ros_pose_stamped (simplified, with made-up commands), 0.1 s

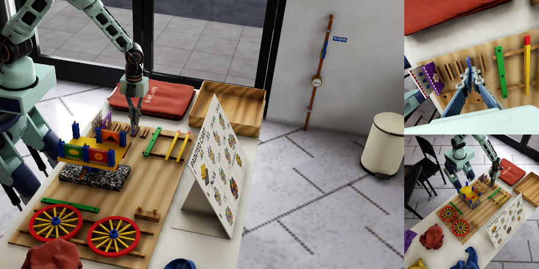R 475 49 73, 0 0 -100, 100 -1 0, 3. Base. Camera 955 -1403 1070, -12 81 -57, 98 19 7
pose: {position: {x: 0.4751, y: 0.0487, z: 0.0733}, orientation: {x: 0.711, y: 0.704, z: 0.000, w: 0.001}}
gripper: {position: 0.0030}
base: {forward: 0.0000, left: 0.0000, turn_left: 0.000}

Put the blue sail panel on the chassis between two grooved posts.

pose: {position: {x: 0.4731, y: 0.0435, z: 0.1059}, orientation: {x: 0.723, y: 0.691, z: 0.000, w: 0.002}}
gripper: {position: 0.0000}
base: {forward: 0.0000, left: -0.0001, turn_left: 0.000}
